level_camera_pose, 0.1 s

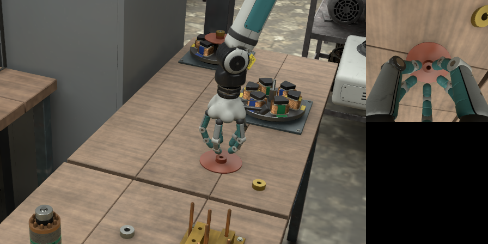R 157 793 1360, 0 100 1, -88 0 -48, 42, tips 0 -29 147, 28 -9 147, 17 23 147, -17 23 147, -28 -9 147. Base. Camera 1707, 3 47 88, 100 -6 0
R539698590500600501412500452042t500500500i500500500m500500500r500500500l500500500 B500500500

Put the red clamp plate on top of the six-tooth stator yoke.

R539699589500600500412500453041i500500501r499500500
